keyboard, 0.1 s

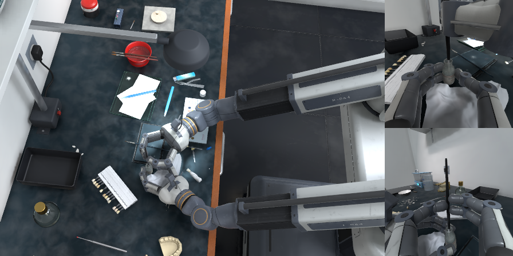R -77 1068 464, -76 -2 -65, -65 0 76, 1, tips 0 -11 129, 12 7 130, -12 7 130. L -65 1153 465, -66 30 69, 73 4 69, 17, tips 0 17 145, 12 -17 146, -12 -17 146. Camera 1180, 5 88 47, 100 -6 0

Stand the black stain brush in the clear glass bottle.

R> d1 f4 s1 x1 L> x16
